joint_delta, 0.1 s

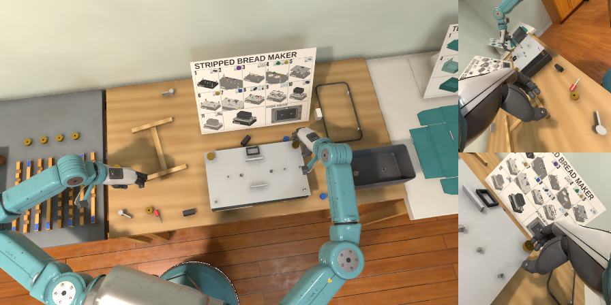R joints 99 38 -79 57 95 -60 -19, 701 -265 108, 0 1 -100, 81 58 1, 38, tips 16 23 125, 25 79 126, 6 72 126. L joints 99 78 -76 127 106 -63 -17, 421 244 142, 0 0 -100, -44 90 0, 34, tips 16 -22 125, 24 -71 126, 6 -71 125. Torso joints 211. Base. Camera 268 -125 1195, 31 8 -95, 26 -97 0

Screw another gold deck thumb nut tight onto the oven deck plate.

R502472499481485500515495t500500500i499491500m500497500 L499502500499502501496499t500500500i500500500m500499500 B500500500
